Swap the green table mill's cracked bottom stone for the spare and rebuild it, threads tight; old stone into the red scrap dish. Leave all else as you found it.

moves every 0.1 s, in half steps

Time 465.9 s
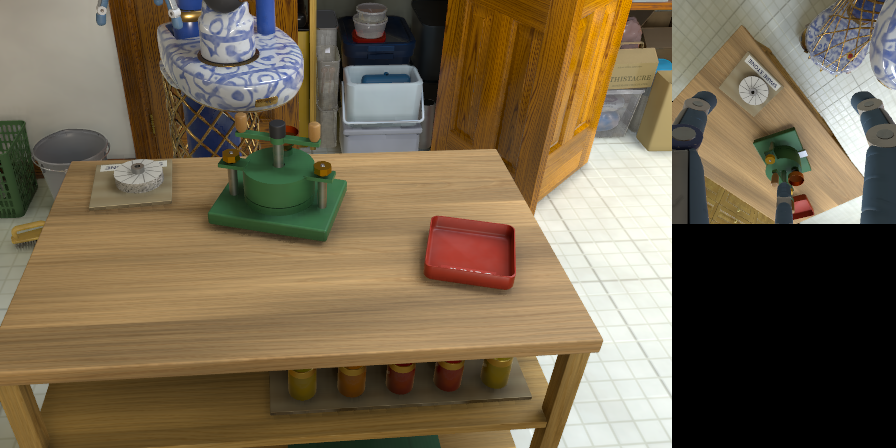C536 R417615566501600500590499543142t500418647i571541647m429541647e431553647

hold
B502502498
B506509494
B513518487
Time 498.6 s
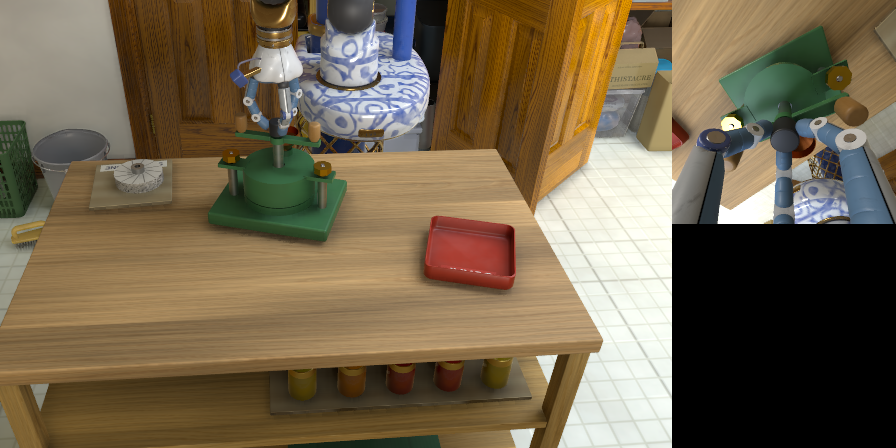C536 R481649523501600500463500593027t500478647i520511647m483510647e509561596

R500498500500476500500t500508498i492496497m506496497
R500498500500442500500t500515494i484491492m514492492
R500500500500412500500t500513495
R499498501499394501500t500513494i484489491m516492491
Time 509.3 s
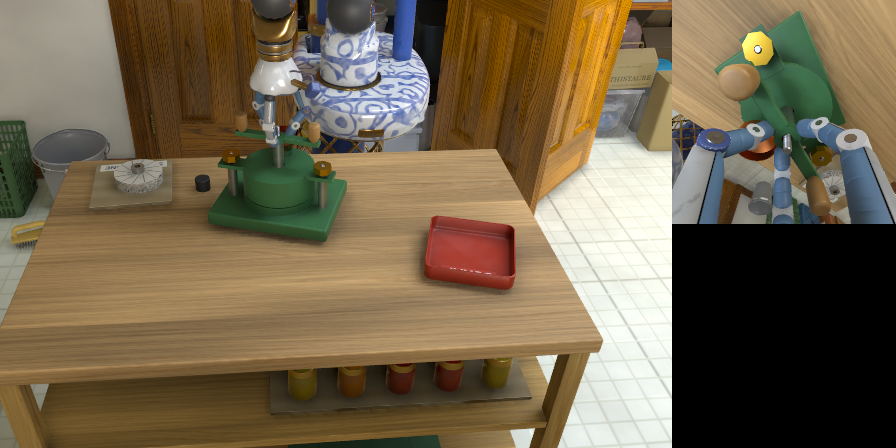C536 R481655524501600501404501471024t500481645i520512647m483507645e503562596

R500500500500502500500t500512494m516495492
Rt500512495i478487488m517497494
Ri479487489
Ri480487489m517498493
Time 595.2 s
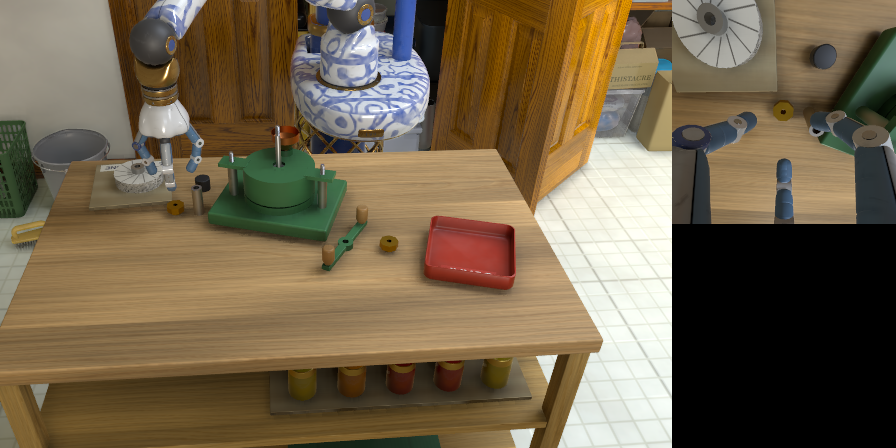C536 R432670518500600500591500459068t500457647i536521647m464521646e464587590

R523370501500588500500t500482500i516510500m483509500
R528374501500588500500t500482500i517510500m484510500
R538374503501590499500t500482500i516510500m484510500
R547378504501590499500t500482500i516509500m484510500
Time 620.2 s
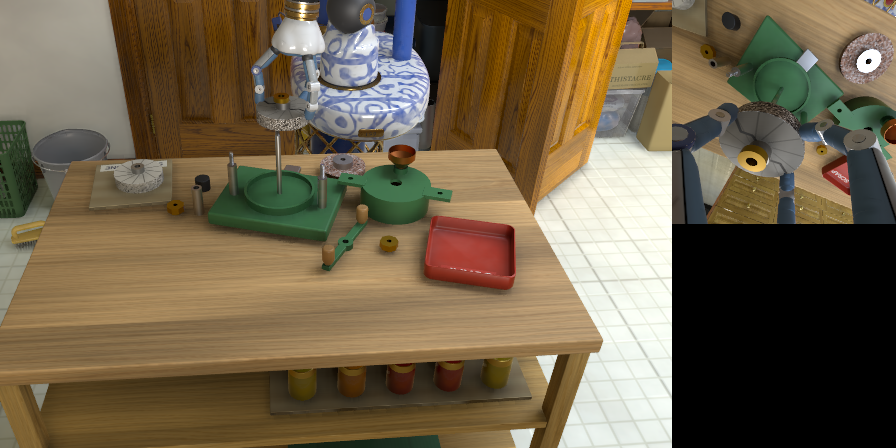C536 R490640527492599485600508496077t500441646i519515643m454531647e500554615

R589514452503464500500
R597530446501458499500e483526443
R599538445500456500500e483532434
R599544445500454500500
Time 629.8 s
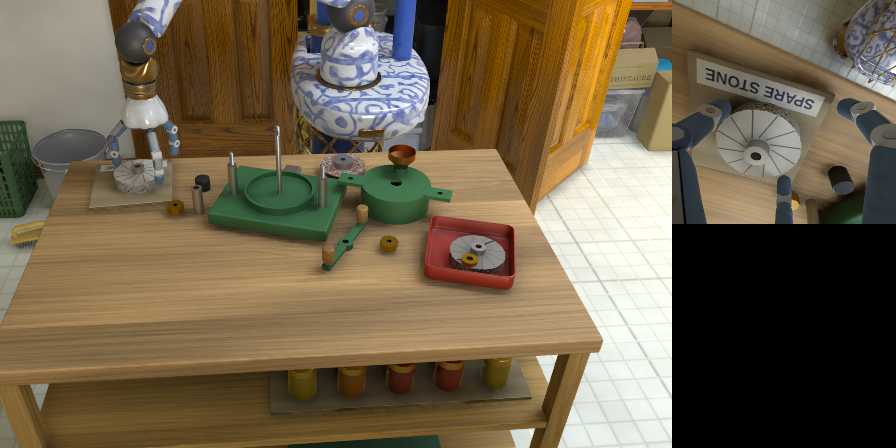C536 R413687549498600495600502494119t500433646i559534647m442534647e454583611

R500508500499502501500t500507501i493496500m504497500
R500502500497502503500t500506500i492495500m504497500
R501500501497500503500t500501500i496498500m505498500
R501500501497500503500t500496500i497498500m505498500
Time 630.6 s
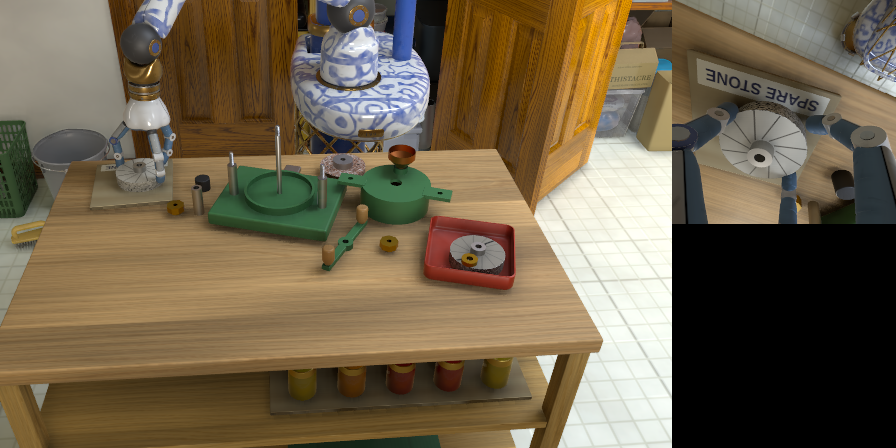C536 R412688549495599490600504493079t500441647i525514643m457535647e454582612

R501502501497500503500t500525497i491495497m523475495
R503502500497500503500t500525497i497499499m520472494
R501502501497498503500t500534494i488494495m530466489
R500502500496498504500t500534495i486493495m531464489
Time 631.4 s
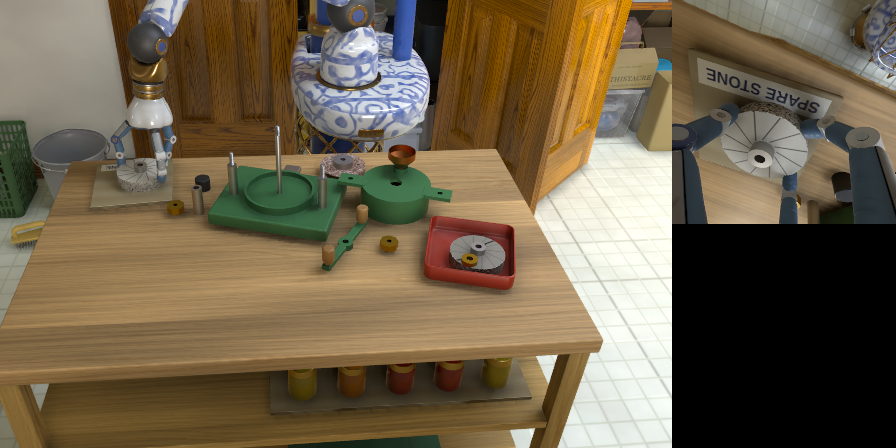C536 R412689549492599485599507493078t500441646i523514643m456534646e455580614

Ri488495496m530461488
hold
Ri489496497m529460488
hold
hold
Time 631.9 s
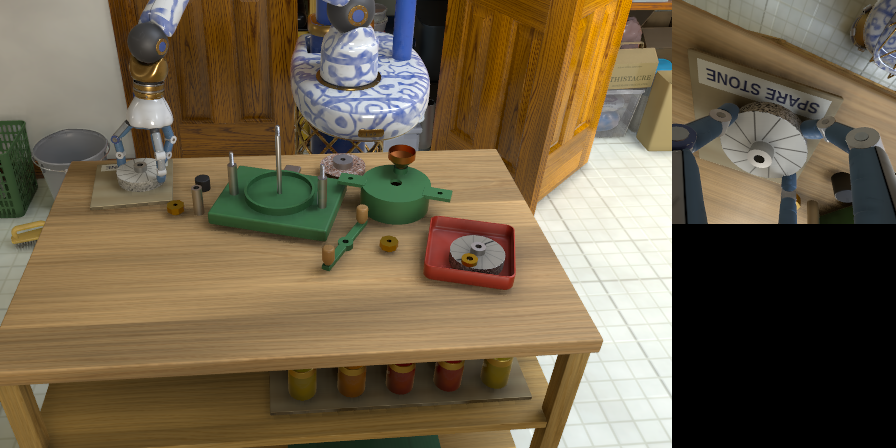C536 R412689549492599485600507493078t500441646i522514643m455533646e455580614

R500490497i491497497m529459487
R503472497
R513442496e522472518
R527412494
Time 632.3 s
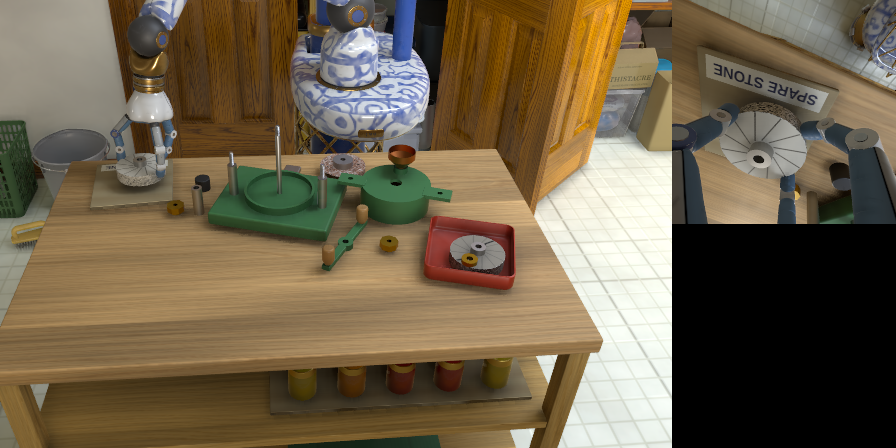C536 R414683549491599485599508493078t500442646i521515643m453532646e458577616

R549400488i493497498m530459487
R570402479
R588410474
R596418472
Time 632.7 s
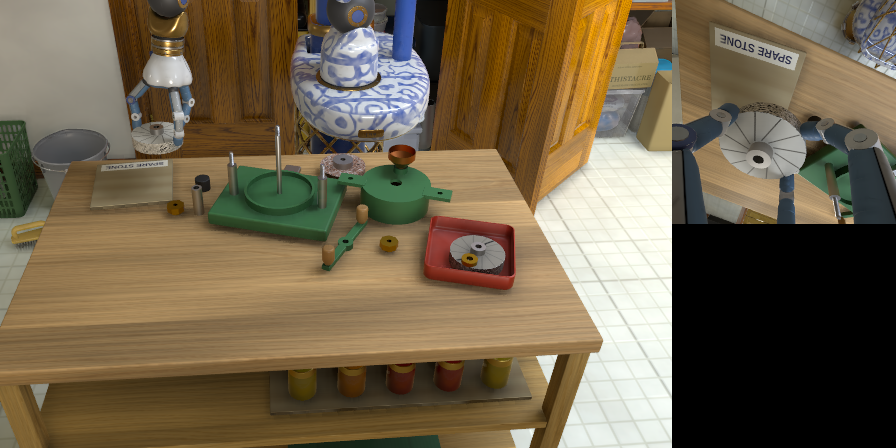C536 R427663545491598485599508493078t500441646i521515643m452532646e470566619

R603426471i495497498m531459487
R609432468
R612438465
R613444467
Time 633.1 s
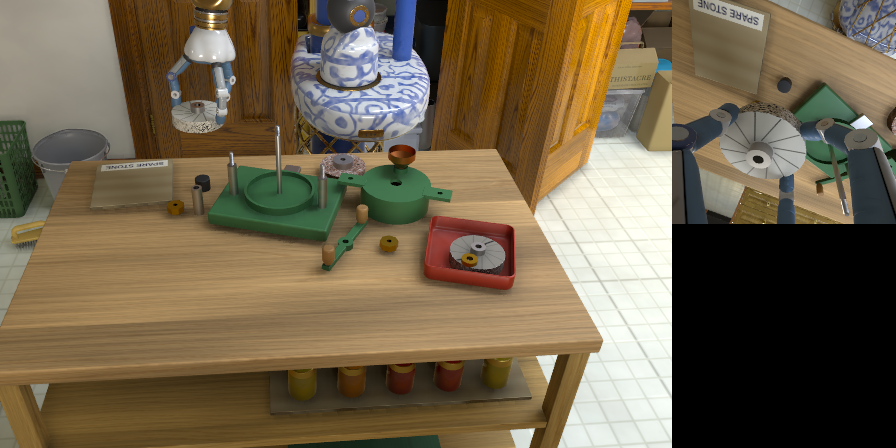C536 R450648539491598485599508493078t500441646i521515643m452532646e485558619

R615450466
R616456467
R615468466
R605482469i496497499
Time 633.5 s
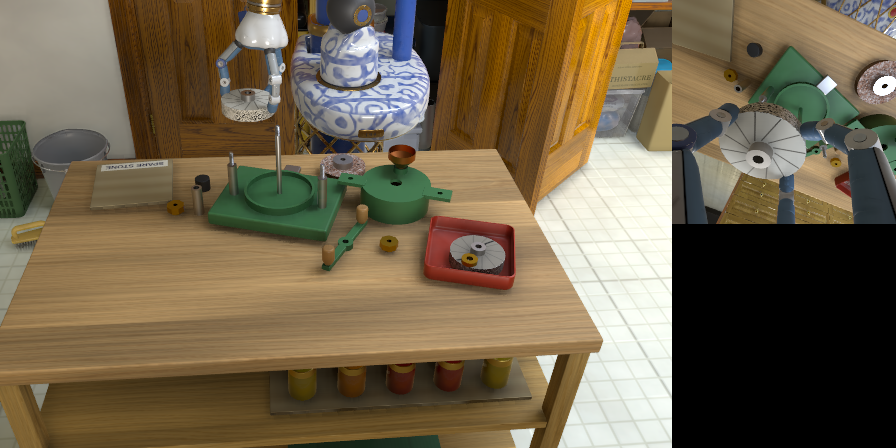C536 R475640533491599486599508493078t500441646i521515643m452532646e496554619

R572502478
R540516488
R517514495
hold
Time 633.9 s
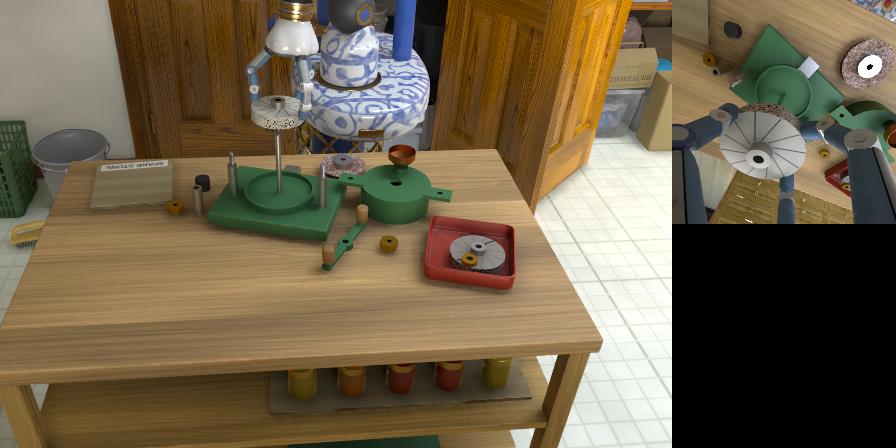C536 R486642530491599486599508493078t500441646i521515644m452532646e497555617

hold
hold
hold
R497500497501500499500
R495504494506500497500i497497498m532460487
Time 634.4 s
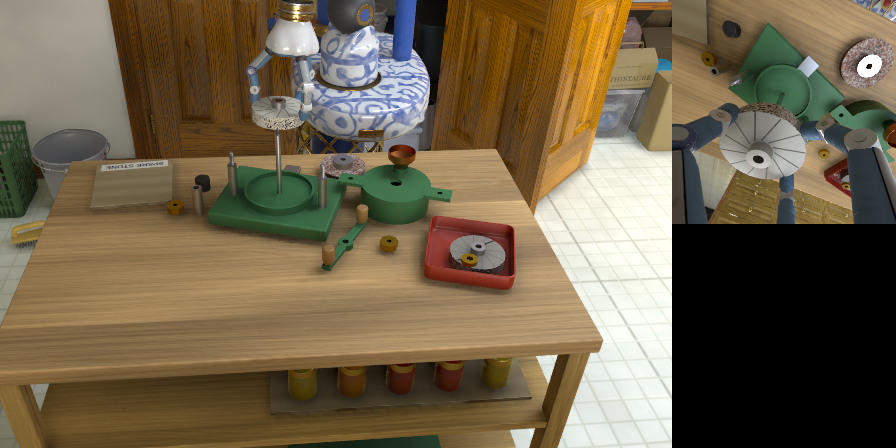C536 R486642530492599486600507493078t500441646i521515644m452532646e497555616

R493506493509500498500
R496506496506502497500e477510483
R499508499
R499510501
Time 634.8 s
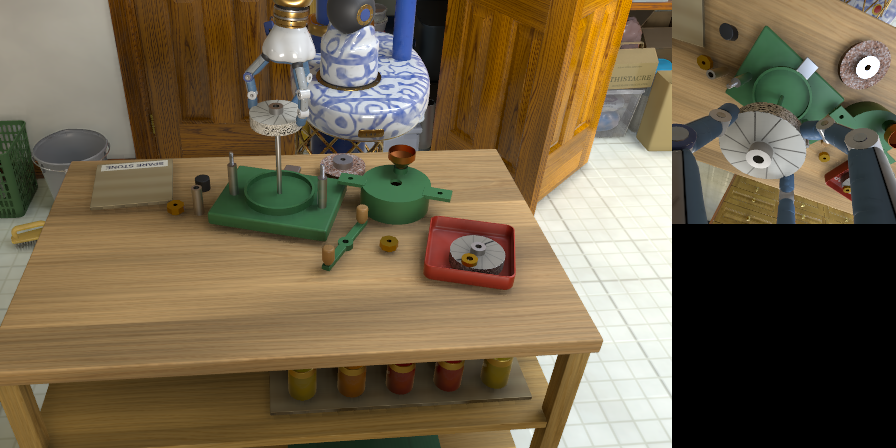C536 R485644529494599491600506493078t500441646i521515643m452532646e493557613

R501510501i498498499
R500506500
R500502500
hold
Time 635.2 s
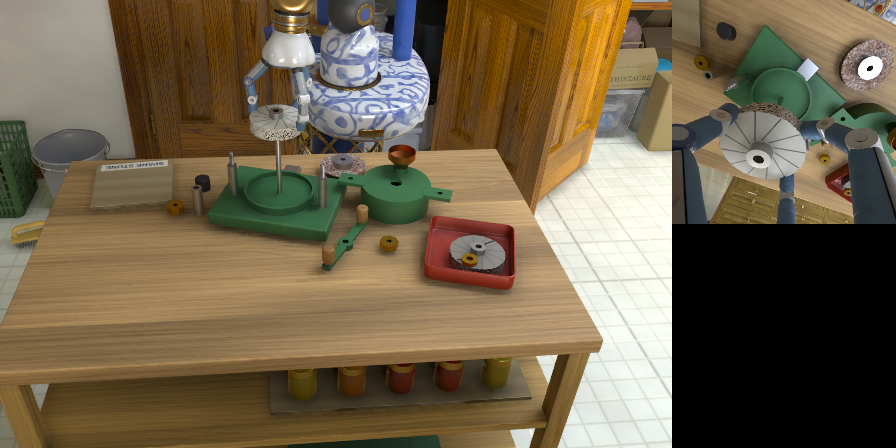C536 R485646529494599491600505493079t500441646i522515643m452532646e492557612

hold
hold
R500512500497500503500
R500528500496500504500
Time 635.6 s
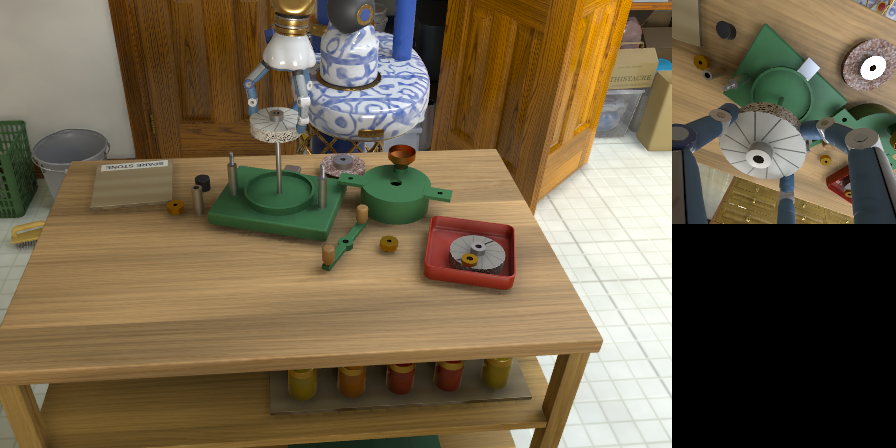C536 R485648529493599489600507493079t500441646i522515643m452532646e492557612

R501550501494498505500
R501566501493500504500
R500576500493500504500
R500578500493500504500
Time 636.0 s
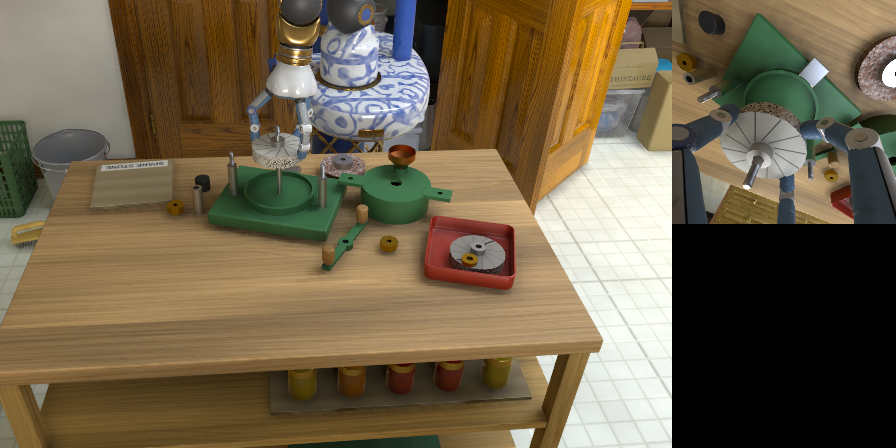C536 R485663529490598485599509493079t500442646i522514643m452532646e491559609

R500580500t499534495i499499500
R500576500
R501564499499500501500
R501548499
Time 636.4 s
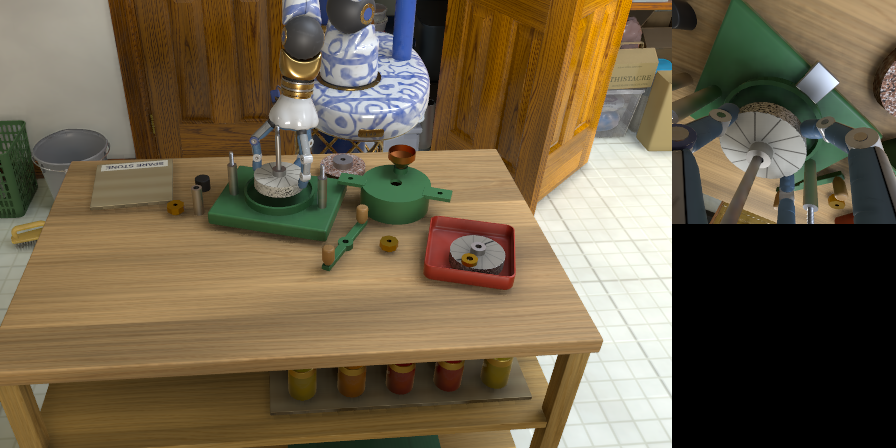C536 R485678529489598483599510492079t500441646i522514644m452532646e488563602

R499532499
R499520499
hold
hold
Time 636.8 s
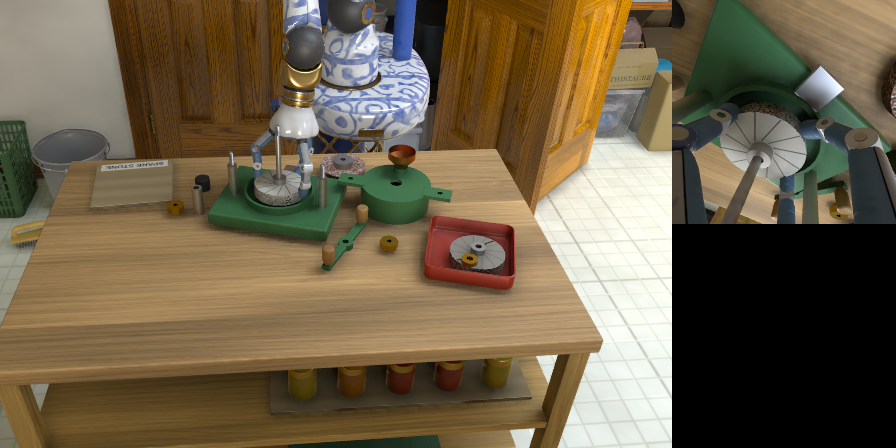C536 R485682529489598483599510493079t500442646i522514643m452532646e488564599

hold
R499502499t499517499m518479497
R499504499t500499500i500501500m500500501
Ri501501500m499500500
R499500499t500499500i502501500m499500500
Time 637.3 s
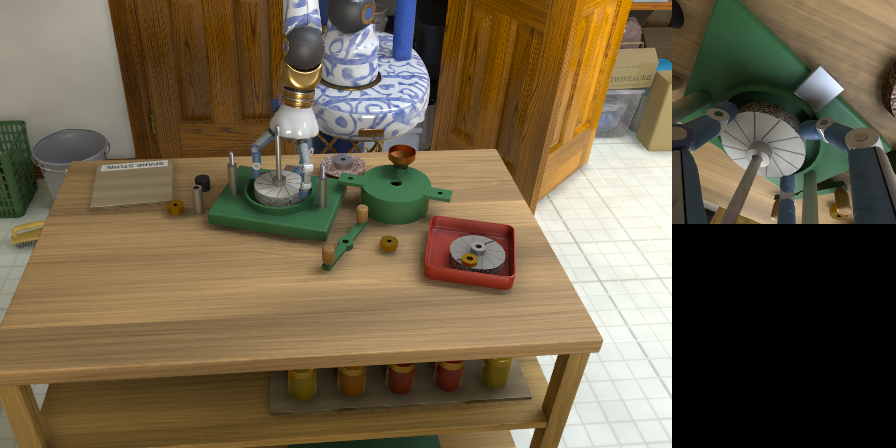C536 R485682529489598483599510493081t500439646i522514643m451534647e488564599

Rt500499500i503502501m499500500
R499498499t500498500i504502501m498501500
R499494499t500493500i517509503m491502500
R499492499t500488500i532518503m486504500
R500488500t500492500i542523500m490502500
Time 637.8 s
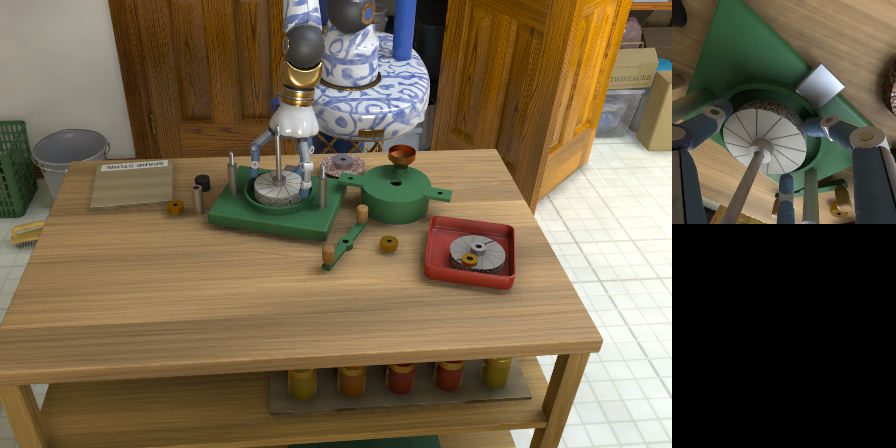C536 R485681528488598482599510493096t500432646i528517644m443536647e488564600

R499486501t500506500m503496500
R501478504t500504500i547526495m502497500
R501468507507500496500t500498500i554530489m497501500
R498454504t500496500i543524488m496502500
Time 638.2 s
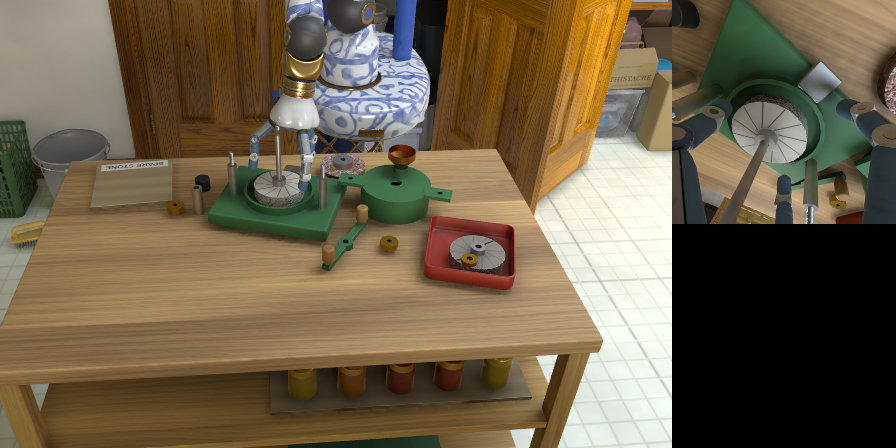C536 R485676529488598482599511493127t500432646i568539644m441534647e490562603

R499432499t500499500i499499501m499501500
R501406501t500502500i482490507m502499499
R501392501t500502500i479488508m502498500
R500394500i487493504
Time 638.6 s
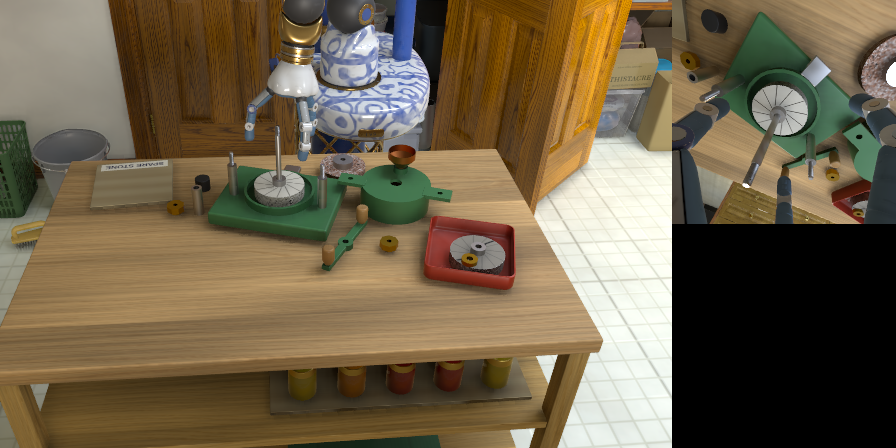C536 R485658529489598483599510493125t500431647i565537645m441535647e493557611

R503404497m502499500
R520428490t500505500i493496501m507496500
R544456476t500508500i489494500m510494500
R574488459499500501500t500509500i489494500m510494500e498510472
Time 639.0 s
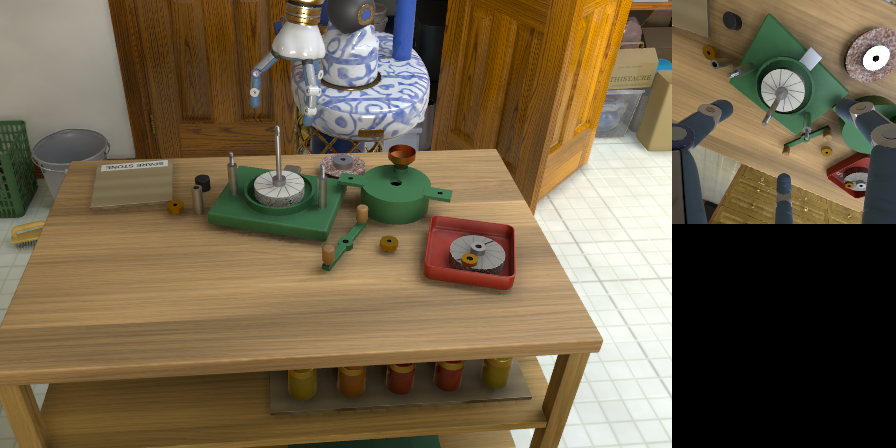C536 R489642526489598484599510493110t500436647i555532647m446531647e498555615

R596512448497498503500t500507500i489494500m510494500
R606526444496498504500t500506500i489494500m510494500
R607534443494498503500t500505500i489494500m510494500
R609540444t500507500i489494500m510494500
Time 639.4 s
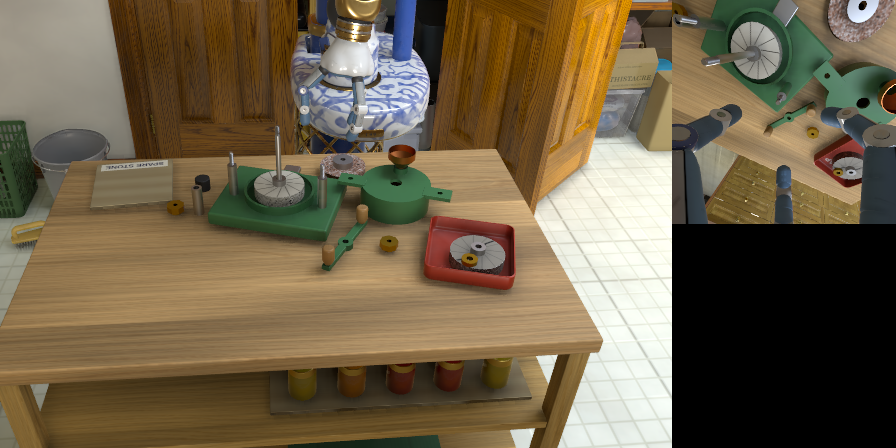C536 R511646515487597481599512494085t500445647i542524646m458524647e499560602

R604544445496498501500t500508500i490494500m511494500
R606546444494496503500t500509500i490494500m511494500
R604546445494496503500t500511500i490494500m511494500
R604548445494498503500t500512500i490494500m510494500
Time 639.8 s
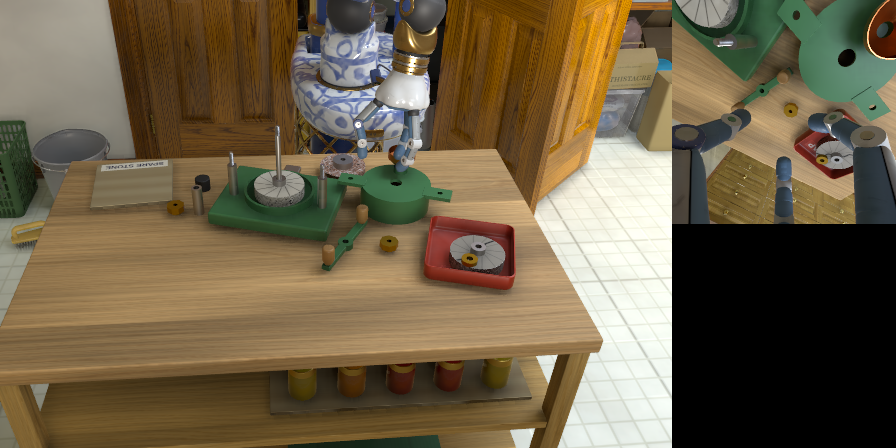C536 R534656504485597479599514495060t500455647i530518647m470517647e507569586

R604550445493498501500t500512500i496498500m505497500
R604552445t500512500i496498500m504498500
R600550446496498501500t500506500i499499500
R597550449494496503500t500506498i489494496m511494496
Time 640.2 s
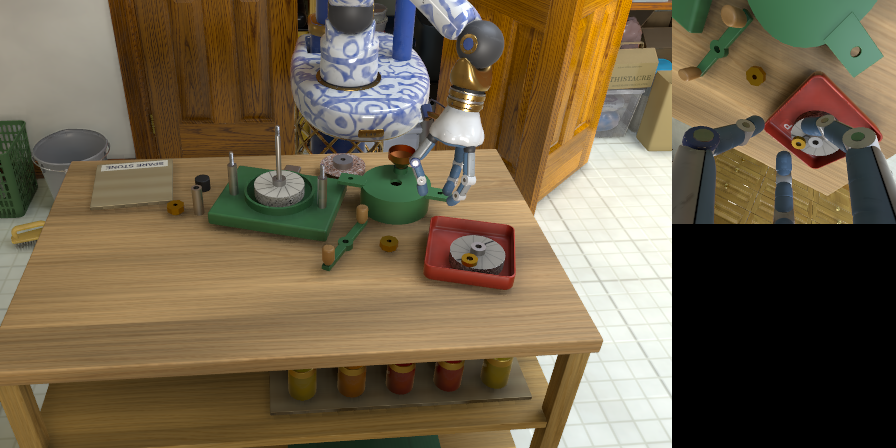C536 R556667493484596477599515496041t500469647i525514647m476513647e521582572

R590546453t500502500i498499500m501499500
R567536463t500504499i496498499m504498498
R542524475t500513496i487492494m513493494
R519510488t500502501i502501501m497502501
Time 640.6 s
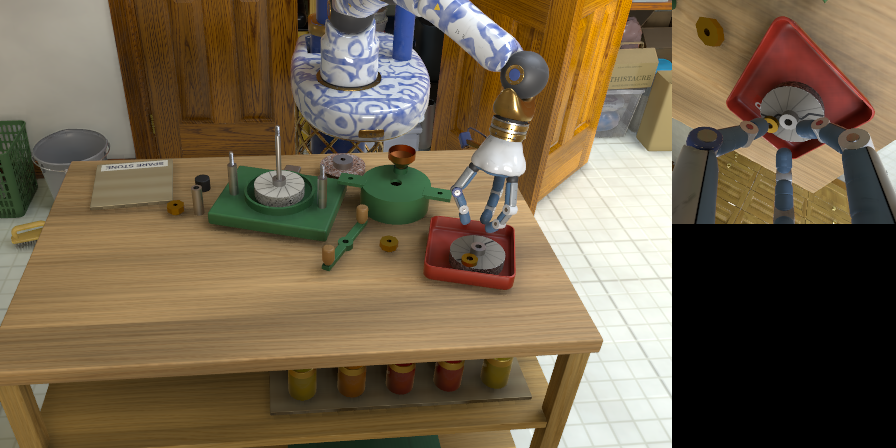C536 R572675486484595475599516497026t500475645i517510644m484510644e534596565

Rt500505499i494496498m505497498
Rt500495503i509505504m490505504
hold
hold
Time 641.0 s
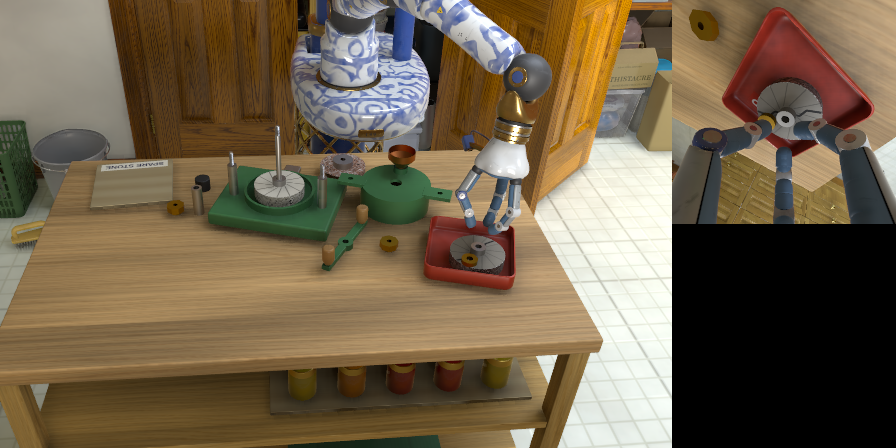C536 R572676486484595475599516497030t500476646i519511646m481511646e534597565

Rt500498500m497502501
hold
R494498500 B500502500
R492498500 B501504500
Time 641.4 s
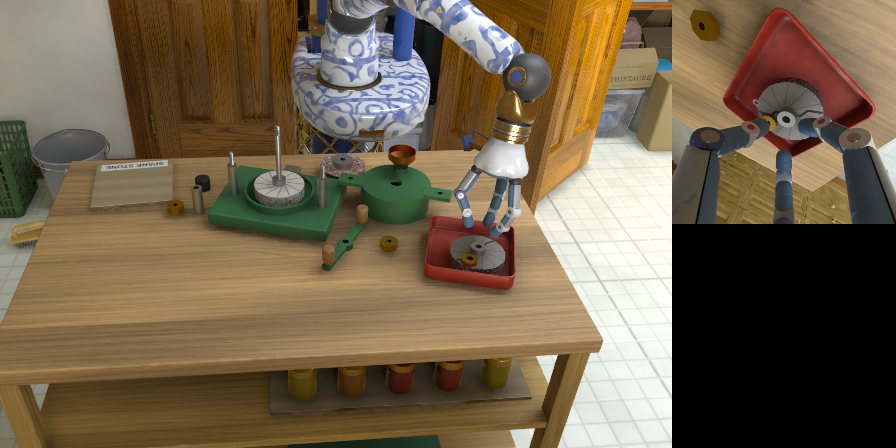C536 R572676486484595475599516497035t500474646i522513647m478513647e534596565

R489500502 B502506500
R487500504 B502507500
R480500505 B502509500
R477498505 B503511500
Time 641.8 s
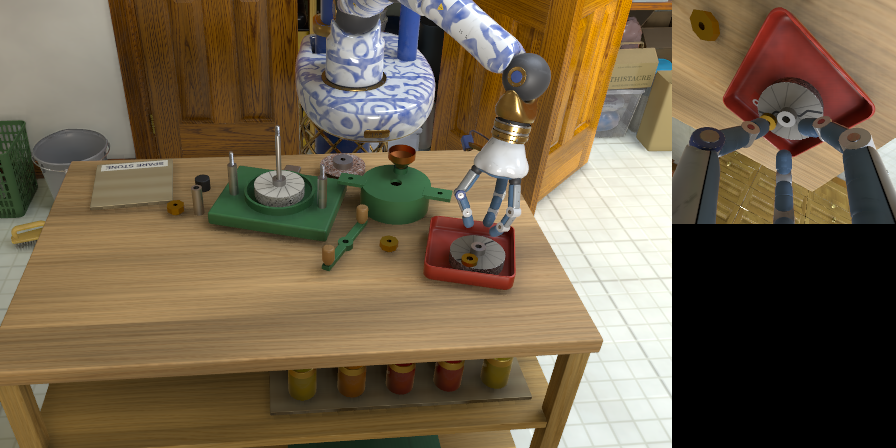C536 R572676486484595474599516497035t500474646i522513647m478513647e535594565

R476500506 B504512500
R474500505e476488503 B504513501
R470500506e473488503 B503514501
R470500506e477486505 B503516500
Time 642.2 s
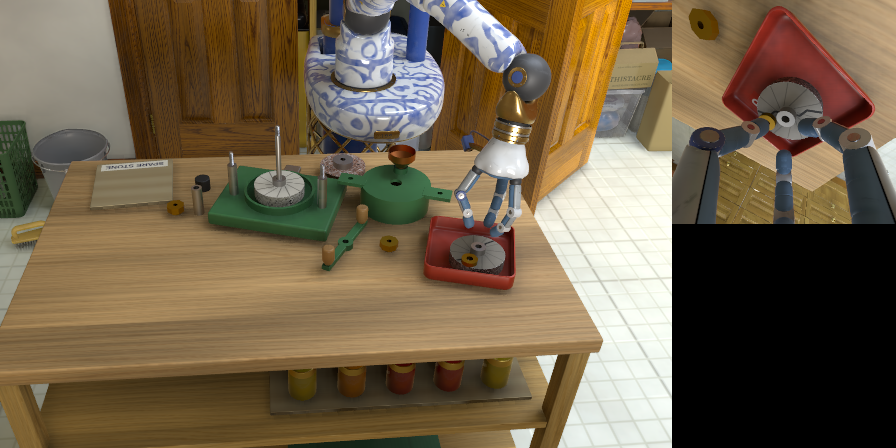C536 R572676486484595474599516497035t500474646i522513647m478513647e536591565

R469500507e478484506 B504516500
R469498507e477486507 B505516500
R469500507 B505515500
R470500506 B504515500
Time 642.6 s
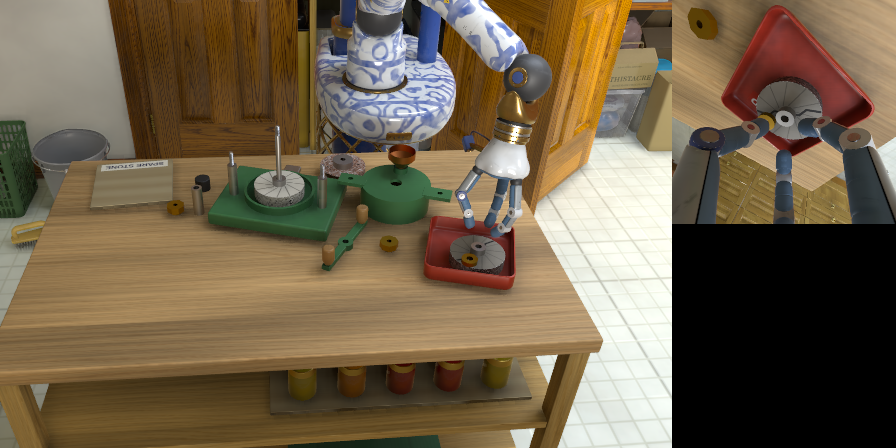C536 R573676485484595474599516497035t500474646i522513647m478513647e538588565

R470498506 B503515501
R470500506 B503515501
R473500506 B504513500
R476500506 B504512500
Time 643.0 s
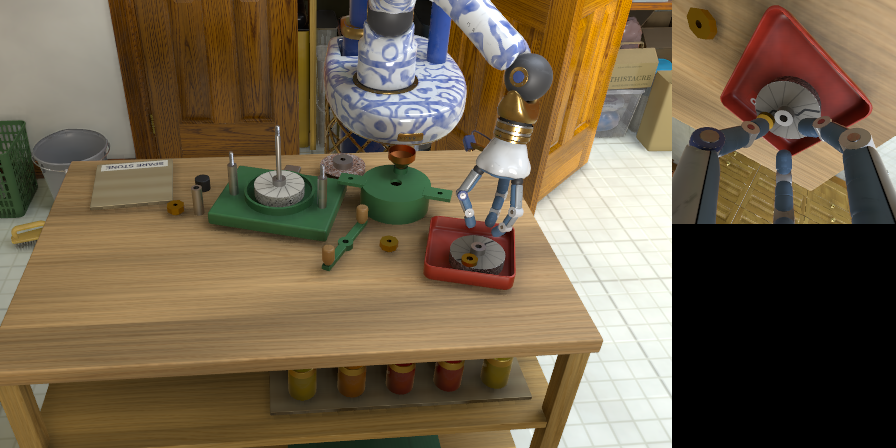C536 R573676485484595474599516497035t500474646i522513647m478513647e541586565

R479500503 B503511500
R483498505 B502509500
R486498505 B502507500
R486500502 B501505500
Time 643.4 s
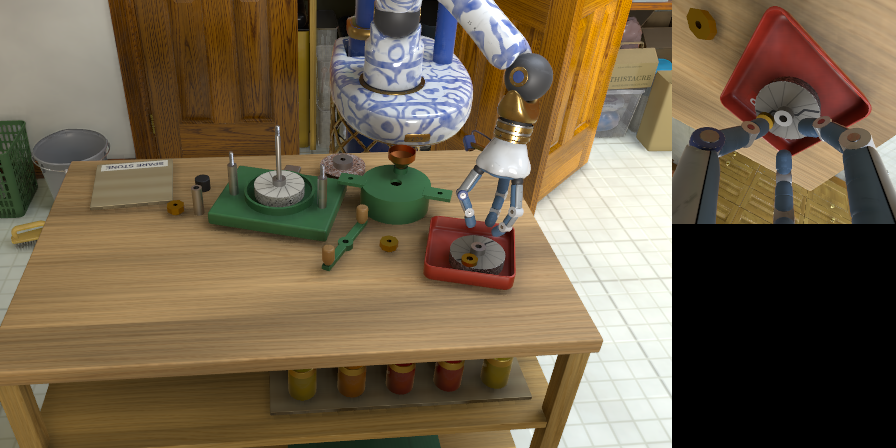C536 R573676486484595474599515497035t500474646i522513647m478513647e542584566

B501504500
R499500501
hold
hold
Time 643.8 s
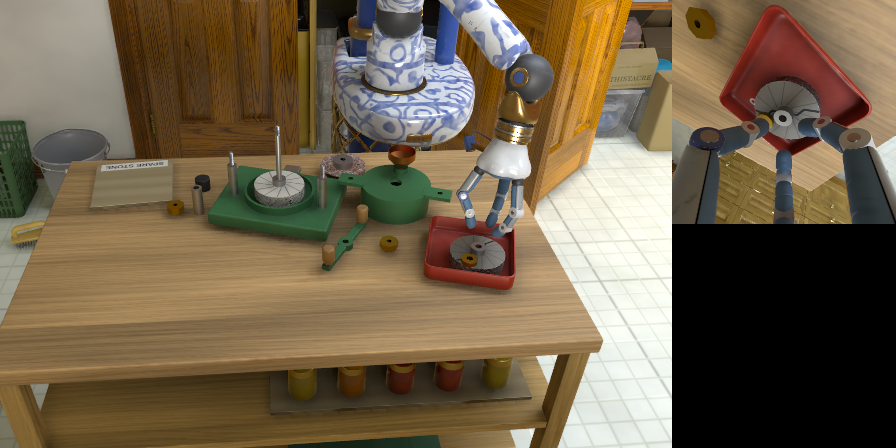C536 R573676486484595474599516497035t500474646i522513647m478513647e543584566

R500498500
hold
hold
R495500494506490500500t500498500i502501500m498501500
R488502487513478499500t500493500i507504500m493504500
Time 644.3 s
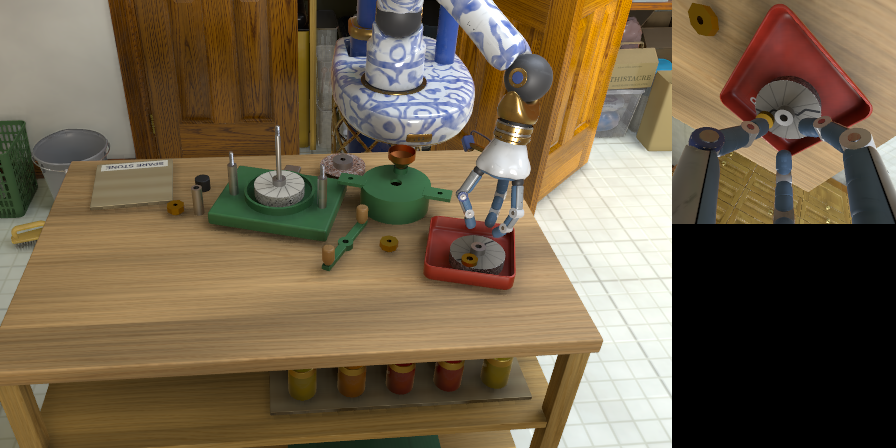C536 R573676485485596476599516502037t500473646i523513647m477513647e542585565

R480504478521460497500t500488500i510506500m490506500
R477506472529444496500i509505500m491505500
R476506471530436491500
R477506469529436490500
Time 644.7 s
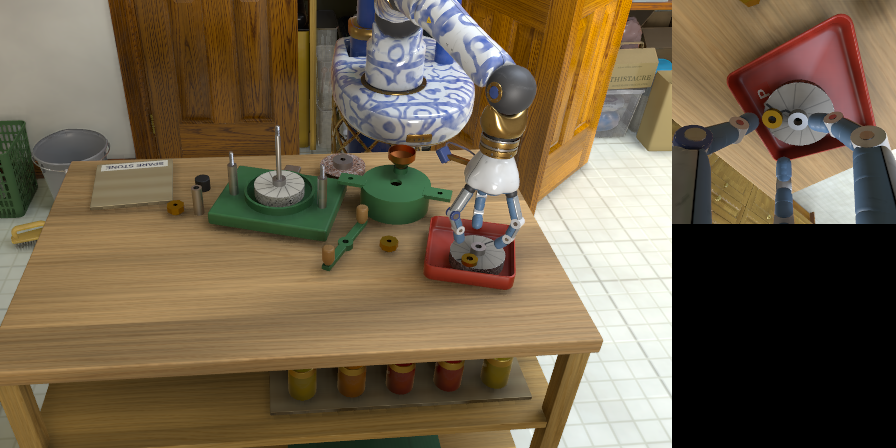C536 R568677479496600492590507544059t500462646i532519647m468519647e537596558

R480506475520452492500
R487504482513468494500
R492502491
hold
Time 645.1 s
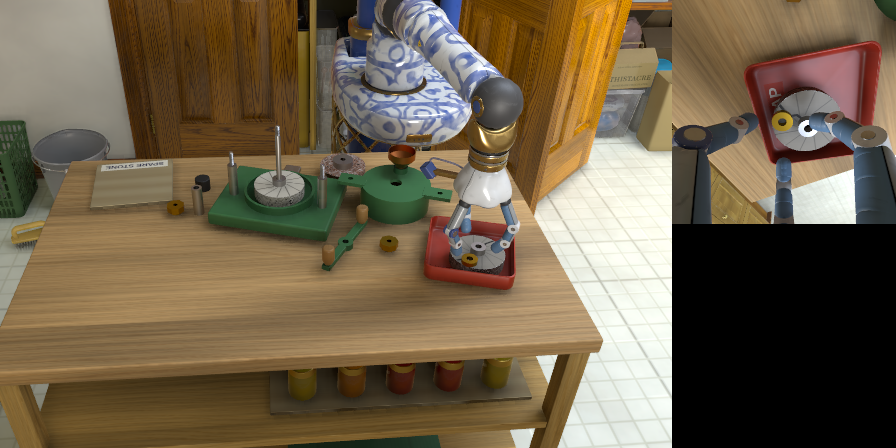C536 R566678476501600500579499561060t500462646i533519647m467519647e539608553

hold
hold
R500498500500498500500
Rt500494502i506503502m495503502
Rt500480504i518510503m482510503
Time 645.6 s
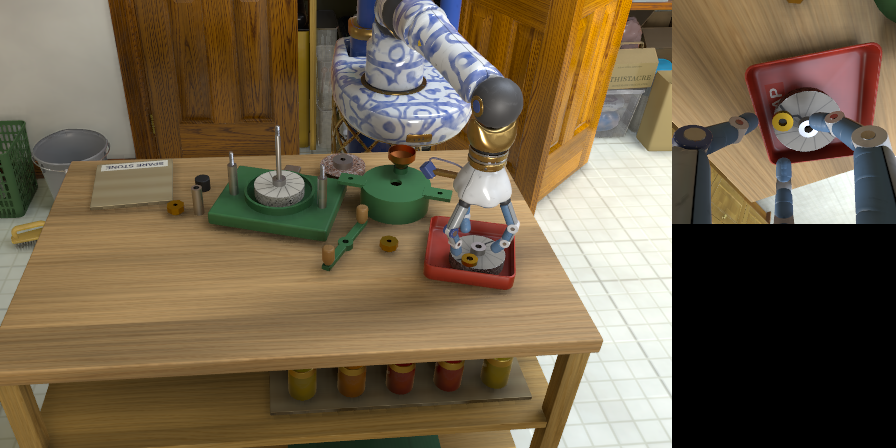C536 R566678476501600500579499562062t500461647i534519647m466519647e539608553

Rt500468503i530518502m470518502
Rt500465498i531519498m468519498
Rt500475496i522513496
hold
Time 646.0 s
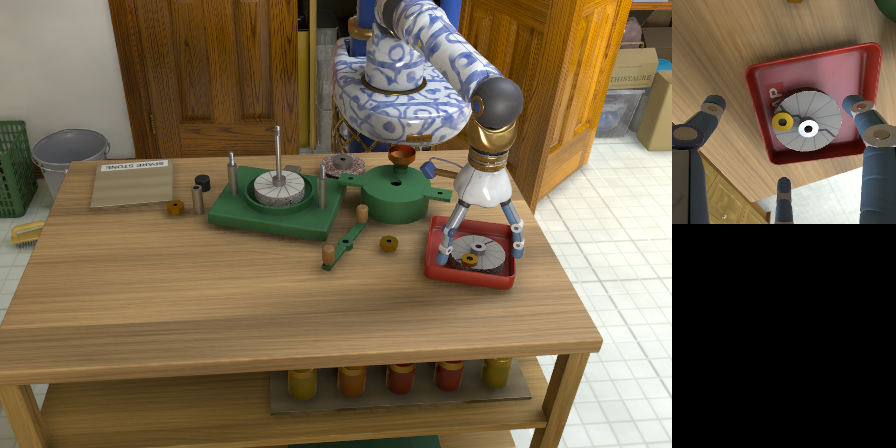C536 R566678476501600500579499562138t500423648i567539648m433539648e539608553

hold
hold
hold
Rt500506500i497498500m502499500
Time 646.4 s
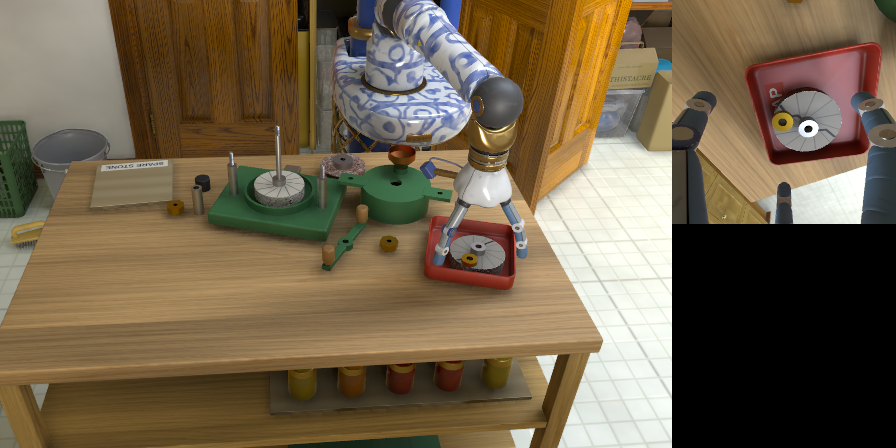C536 R566678476501600500579499562142t500418647i570541646m430541647e539608553

Rt500513500i492495500m507496500
Rt500512500i489494500m510494500
Rt500510500i490494500m509495500
Rt500506500i490494500m509495499
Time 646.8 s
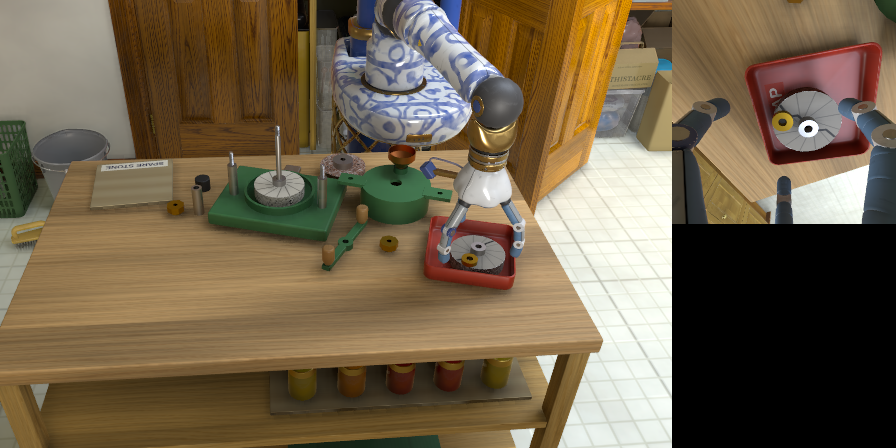C536 R566678476501600500579499562120t500433647i558534647m440535647e539608553

Rt500505500i490494500m509495500
Rt500504500i490494500m509495500
Rt500505500i490494500m510494500
Rt500507500i490494500m510494500
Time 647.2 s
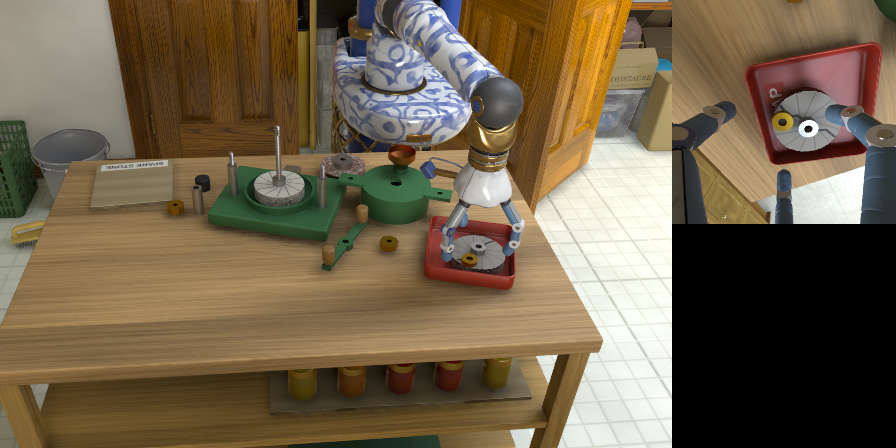C536 R566678476501600500579499562098t500439647i547527647m452528647e539608553

Rt500508500i490494500m510494500
Rt500508500i490494495m510494498
Rt500508500i490494491m510494494
Rt500508500i489494487m510494490
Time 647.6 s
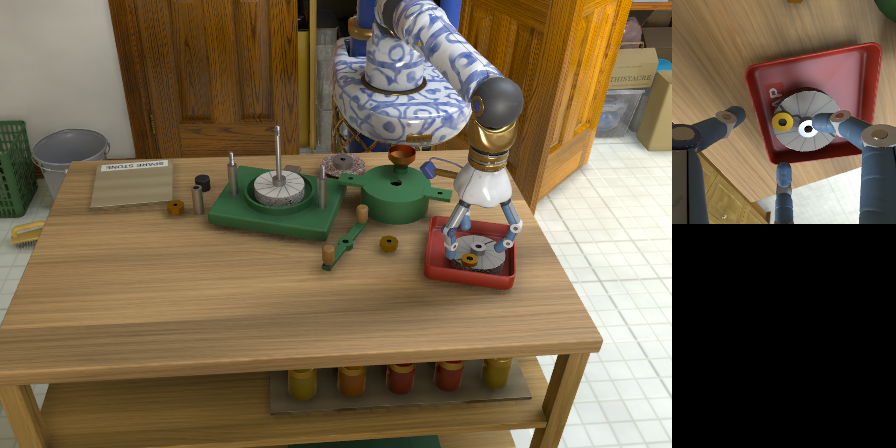C536 R566678476501600500579499562071t500449647i533519640m465520643e539608553

Rt500509499i490494490m511494488
Rt500511493i496498494m510494491
Rt500512489i497498498m503498495
Rt500512488i497499500m502499499
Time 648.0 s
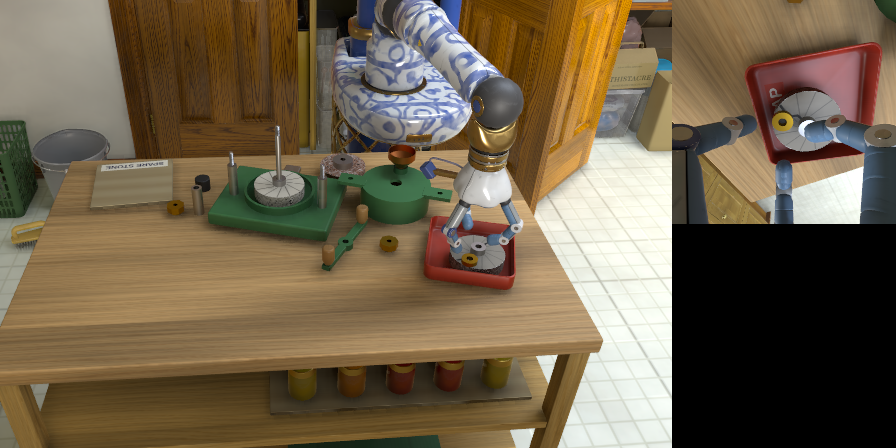C536 R566678476501600500579499562048t500463639i526515633m474515633e539608553

Rt500511492i499500500m501500499
Rt500507500i494497497m508496497
Rt500495504i499499500m502499500
Rt500498500
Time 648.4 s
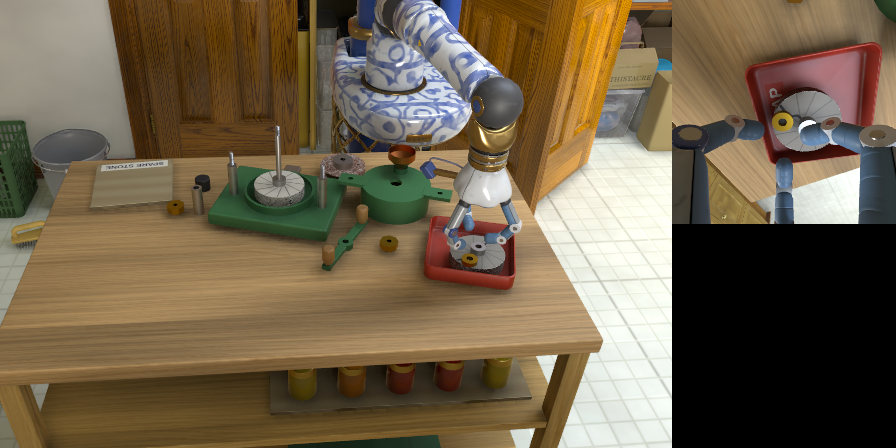C536 R566678476501600500579499562040t500468637i523513632m478513632e539608553

Rt500501496
Rt500505496
Rt500504498
Rt500505498i493496497m506496497
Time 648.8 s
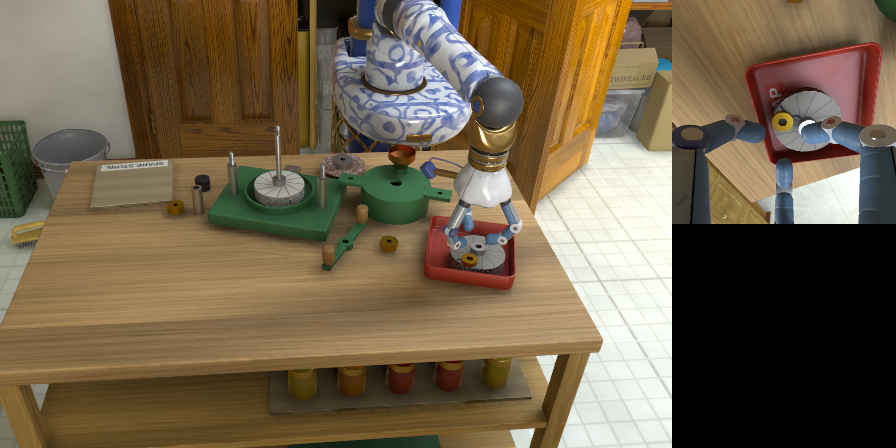C536 R566678476501600500579499562039t500472633i523513633m477514633e539608553

Rt500501500i500501500m499500500
Ri501501500
hold
hold
hold
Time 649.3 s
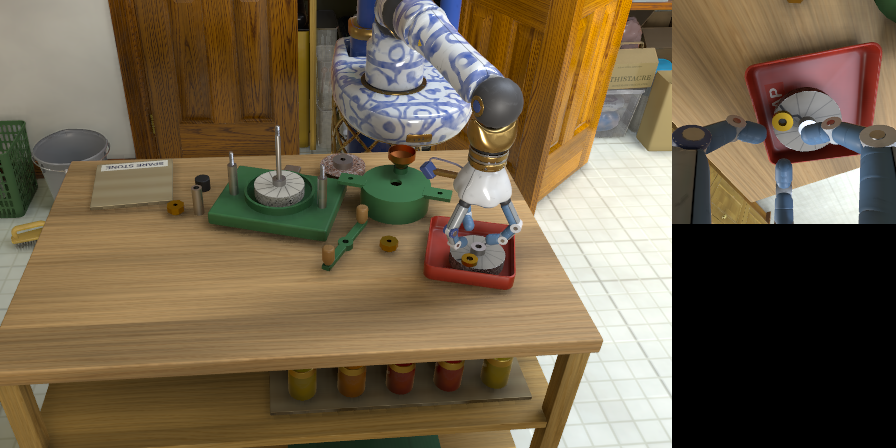C536 R566678476501600500579499562038t500472633i523514632m476514632e539608553

R500512503500506500500
R500526503500508500500
R499532501500508500500
R499534501
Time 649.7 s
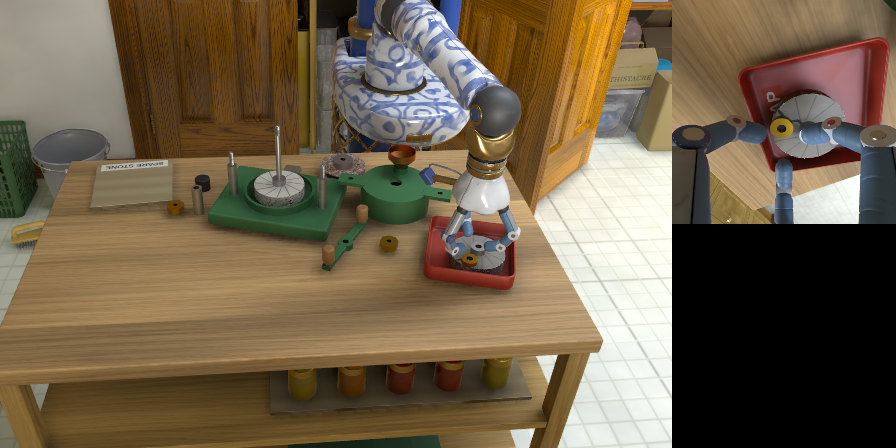C536 R566682477501600500581499558039t500472633i523514632m476514632e538609553

R500526503
R500514500
R500506500
hold
